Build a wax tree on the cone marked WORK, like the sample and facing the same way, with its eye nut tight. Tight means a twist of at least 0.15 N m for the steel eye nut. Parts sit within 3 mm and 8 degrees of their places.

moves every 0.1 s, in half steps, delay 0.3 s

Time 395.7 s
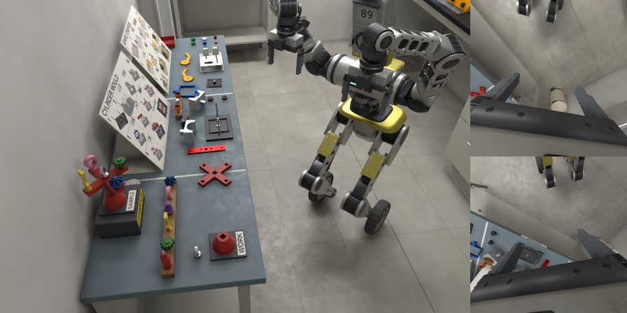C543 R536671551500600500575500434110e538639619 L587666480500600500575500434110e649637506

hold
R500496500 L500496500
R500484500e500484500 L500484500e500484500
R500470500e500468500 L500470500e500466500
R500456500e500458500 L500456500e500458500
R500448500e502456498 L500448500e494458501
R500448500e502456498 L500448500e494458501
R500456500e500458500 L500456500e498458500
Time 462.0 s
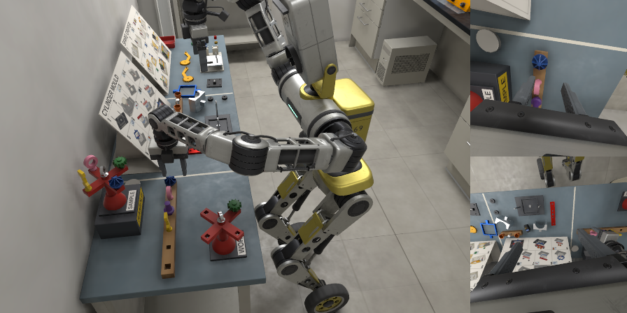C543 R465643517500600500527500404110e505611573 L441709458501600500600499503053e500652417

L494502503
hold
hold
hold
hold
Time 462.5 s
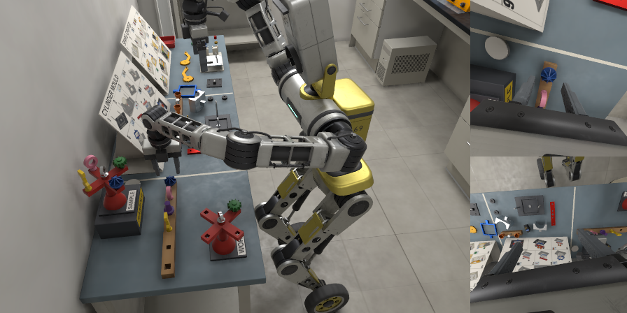C543 R465643517500600500527500404110e505611573 L436712462500600500599500510053e497655423

L498516502500498500500
L499534504498498500500
L501546504
L500546502
L500536498
L500520498
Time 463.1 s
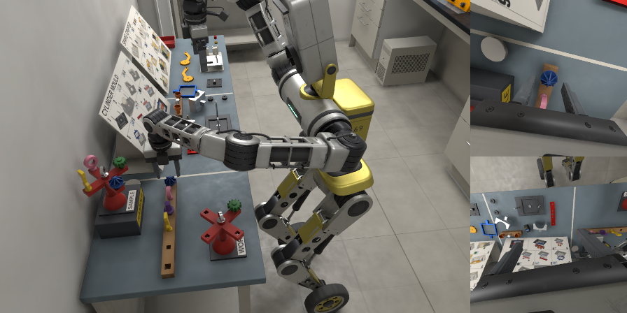C543 R465643517500600500527500404110e505611573 L436716463500600499599500511053e496657424

L500506500
L500502500500500500460
L500502500500500500460
L500500500500500500460
L500500500500500500490
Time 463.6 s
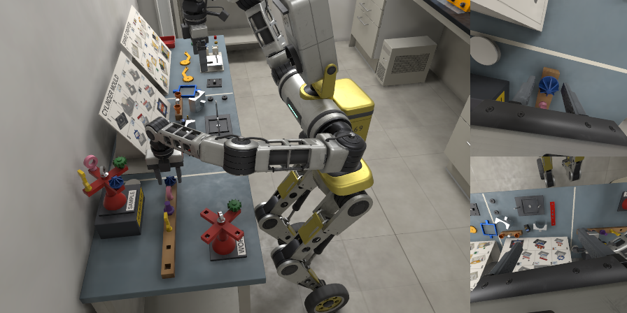C543 R465643517500600500527500404110e505611573 L436723463500600499599500511053e496660423

L500498500500500500490
L500484500500500500490
L502466498
L510440486
L524422472500496500500
L545424447500484500500
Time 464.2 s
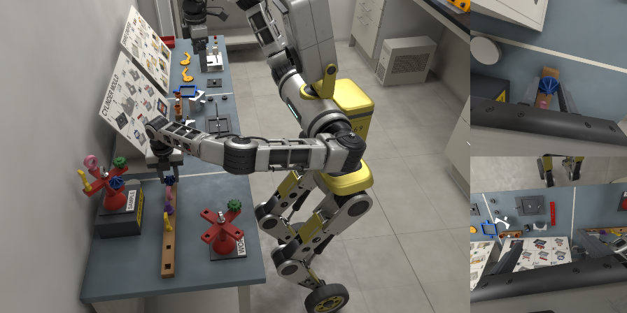C543 R465643517500600500527500404110e505611573 L436721463500600499599500511036e496660423

L560438426500472498500
L568450417502468498500e561456408
L572456414502468498500
L574458412500470498500
L573458410500470498500
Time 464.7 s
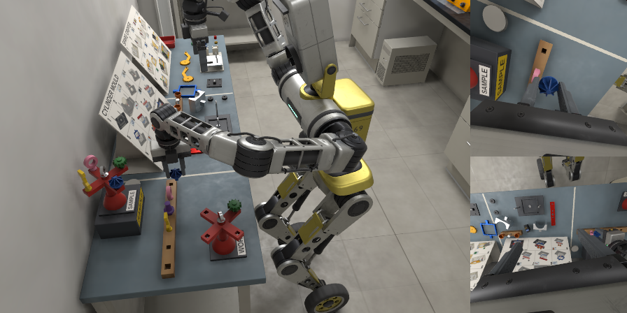C543 R465643517500600500527500404110e505611573 L446703450500600500597501524036e503649410

L572458412500470498500
L572458412500470498500
L572458412500472498500
L573458410500472500500e589498448
L573460410500470500500
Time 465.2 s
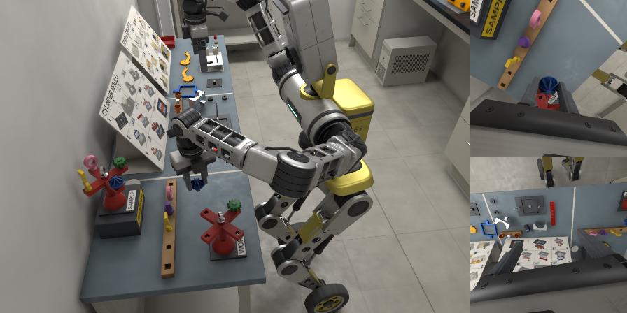C543 R465643517500600500527500404110e505611573 L466691428500600500587500550036e523642388

L572466412500470498500
L561488424500472498500
L550514440498474498500
L534542456498484498500
L522560472
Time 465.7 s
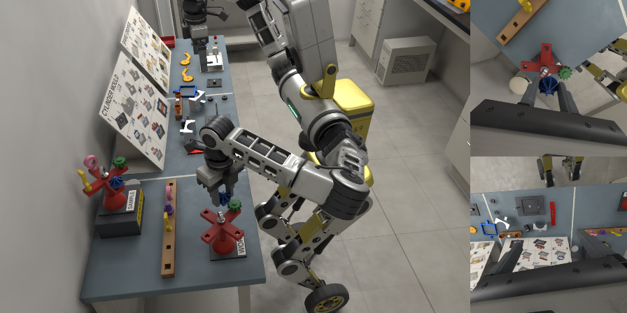C543 R465643517500600500527500404110e505611573 L486681405499600501570500571036e547644375

L510554486
L503536493
L502520498
L500510500e504498499
L500504500e502494502
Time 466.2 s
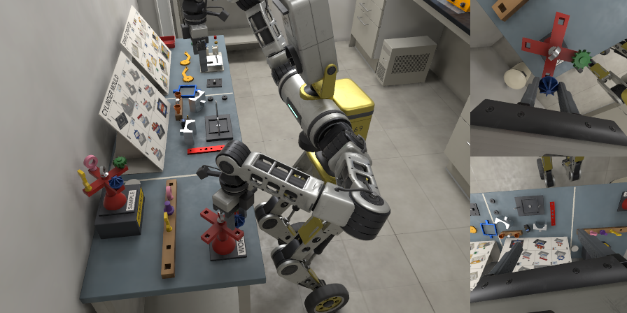C543 R465643517500600500527500404110e505611573 L492693396500600500563501577036e558652369

hold
L500502500
hold
hold
hold
hold
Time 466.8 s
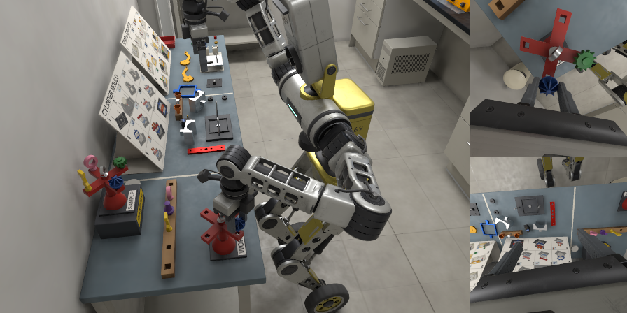C543 R465643517500600500527500404110e505612573 L493695396500600500563500577036e558653369

L498506500
L496512499502498500500
L496518499
L498520500
L500520500
L500516500
L500508500
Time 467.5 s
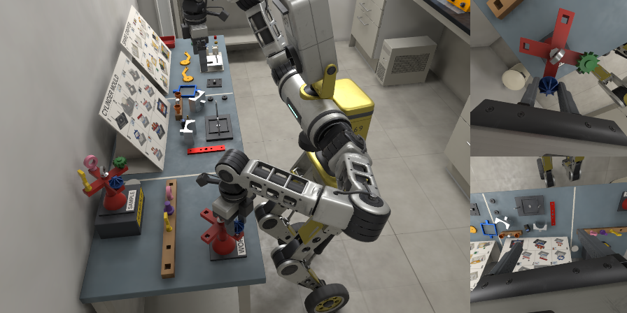C543 R465643517500600500527500404110e505612573 L492698396500600500563500578036e558654369

hold
L500500500
hold
L500500500500500500511
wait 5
L500498500
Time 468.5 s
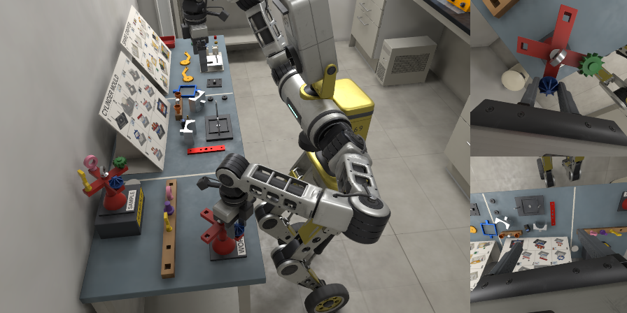C543 R465643517500600500527500404110e505612573 L492700396500600500563500578036e558655368

L500484500
L498466500
L497444505
L488432512500504500484
L463450536500514498500
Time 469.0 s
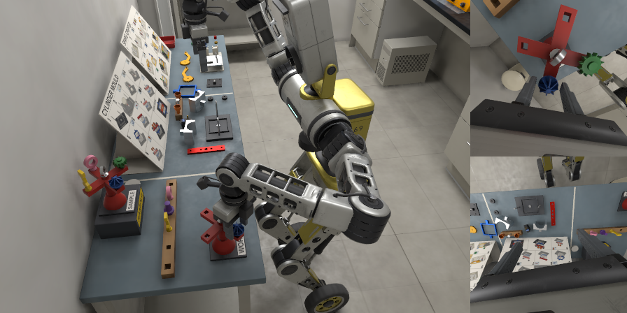C543 R465643517500600500527500404110e505612573 L492699396500600500563500578047e558654369

L438480560500526498500e428456533
L421508577500534500500e413464541
L415524582500538502500e408478546
L413534582500538502500e409492550
L413534582500536502500e408498559
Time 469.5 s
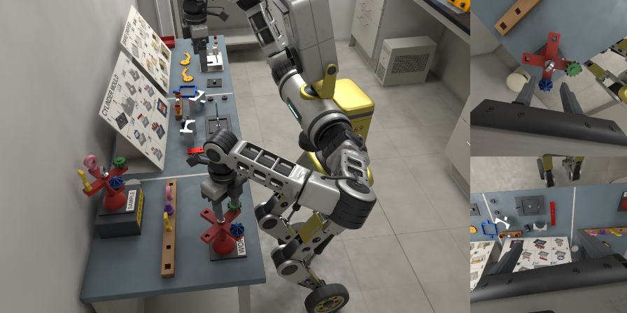C543 R465643517500600500527500404110e505611573 L484687403501600500570499571047e548646373

L414534584500536502500
L414534584500536502500
L414534584500536502500
L415536582500538502500
L424538572500536502500
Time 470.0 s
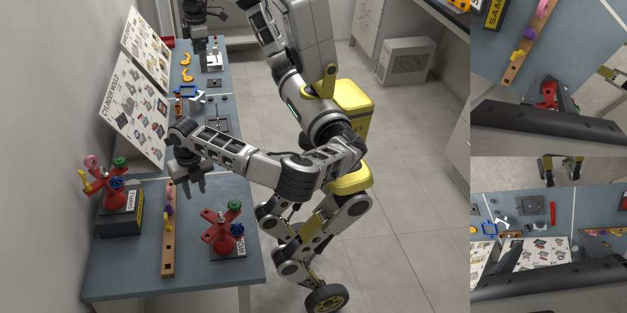C543 R465643517500600500527500404110e505611573 L461694425501600500590499544031e523643388

L436540558500528502500
L457536537500516502500
L479528519
L491516505
L496508501
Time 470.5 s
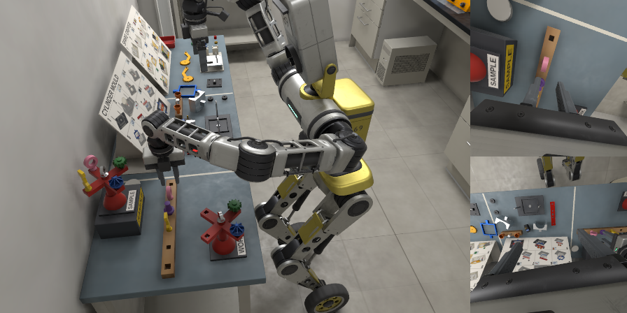C543 R465643517500600500527500404110e505611573 L440704445501600500599499513031e503650409

L498506500
hold
hold
hold
L502516500500502500500
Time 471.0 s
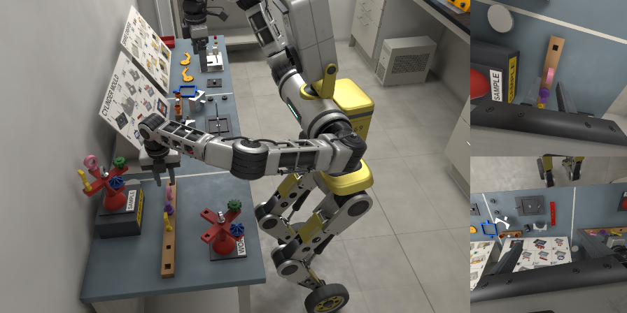C543 R465643517500600500527500404110e505611573 L437708447500600500599500511031e501653413

L502534502
L502550502
L500550502
L500538500
L500520500
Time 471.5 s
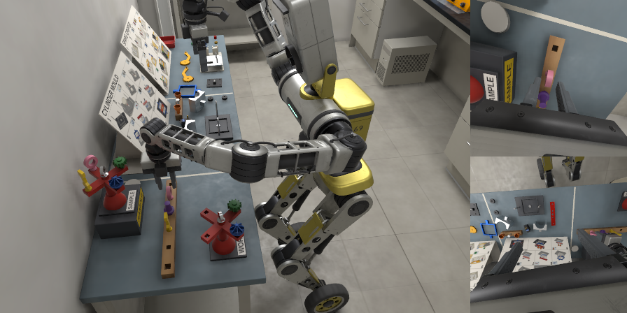C543 R465643517500600500527500404110e505611573 L438713447500600500600500510031e500655412

hold
L500502500500500500469
hold
hold
L500500500
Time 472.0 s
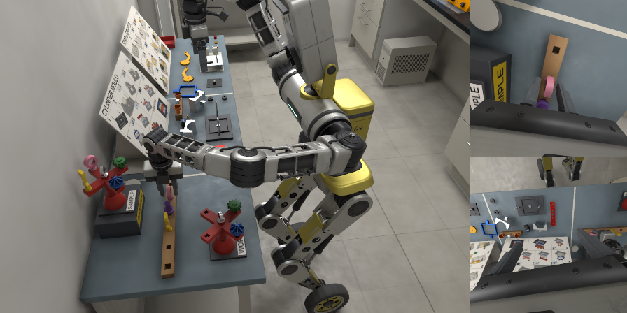C543 R465643517500600500527500404110e505611573 L438720448500600500599500510031e500659411

L500498500
L500484500
L502466498e508476499
L516446483500506500500
L533434465500514500500
L550434444502534500500
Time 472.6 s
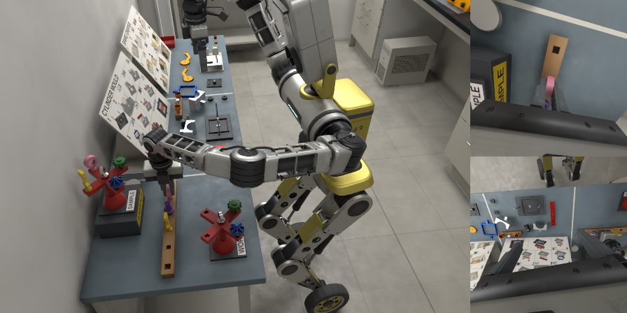C543 R465643517500600500527500404110e505611573 L438719448500600500599500510012e500658411

L566438429502552498500
L575442420500558498500
L576446418500558498500
L577450420500558498500
L573456422500558498500e576496438
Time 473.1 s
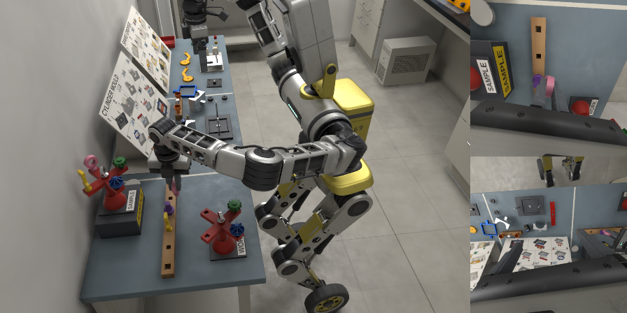C543 R465643517500600500527500404110e505611573 L448703437500600501599500486012e510649399

L559474436500544498500e562498454
L542490455500528498500
L522502474
L510508488500504500500
L504508497
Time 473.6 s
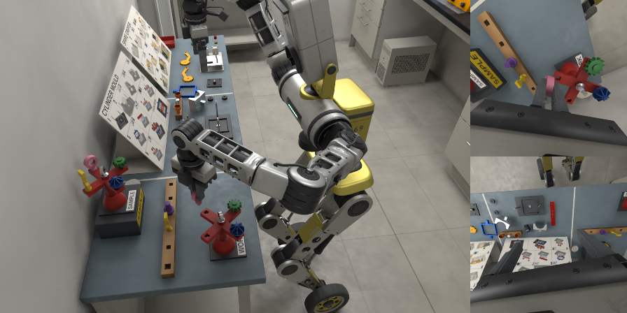C543 R465643517500600500527500404110e505611573 L467691417500600501581501441012e529647381

L500506500
hold
hold
hold
hold
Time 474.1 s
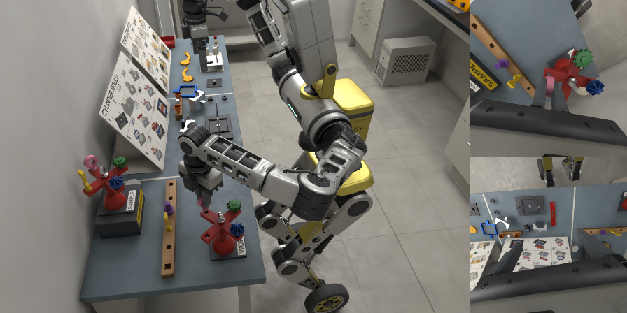C543 R465643517500600500527500404110e505611573 L471692413500600500577500436012e533649379

hold
L502506500
L502512502498502500500
L502518502
L502520502
L500520500
L500516500
hold
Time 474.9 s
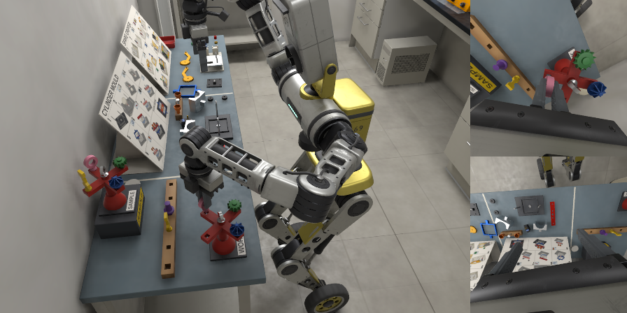C543 R465643517500600500527500404110e505611573 L471695414500600500576500435012e533650378

hold
hold
L500502500500500500513
hold
hold
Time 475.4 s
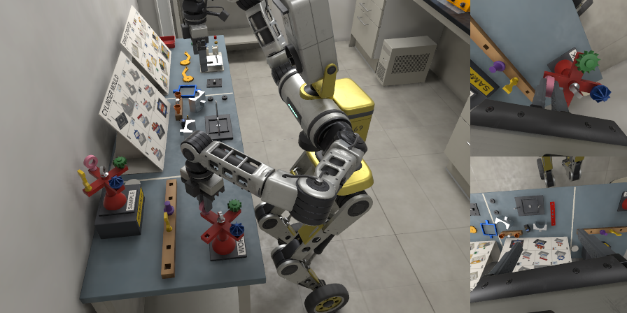C543 R465643517500600500527500404110e505611573 L471698414500600500576500436012e533651378

hold
L500490500
L500474500
L498450500
L496424501
L484424502500492500503
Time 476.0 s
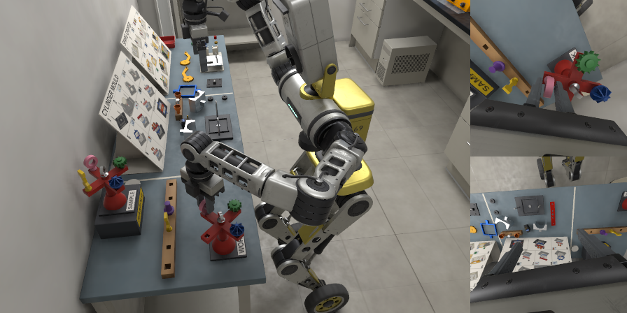C543 R465643517500600500527500404110e505611573 L471698414500600500576500436025e533651378

L464456505500476500500
L440502507500456500500e459484537
L422546508500438500500
L414572509500430500500
L414582507500432500500
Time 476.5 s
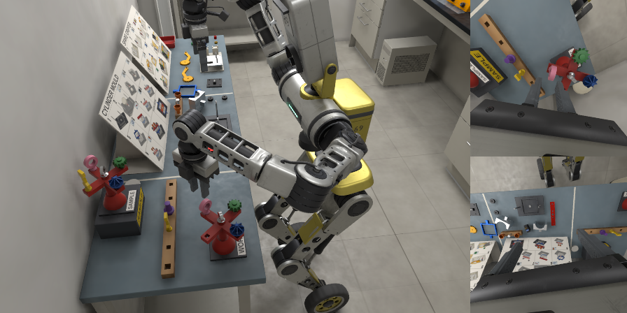C543 R465643517500600500527500404110e505611573 L467682414500600500581500442028e529645382

L426572505498442502500
L446554506498458502500
L466536503500474502500
L480520501500486502500
L490510500500492502500
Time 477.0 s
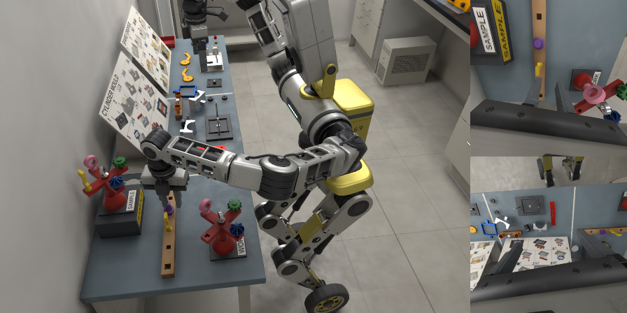C543 R465643517500600500527500404110e505611573 L446698416501600500600499495028e514649393

L496504501
L498502500
hold
hold
hold
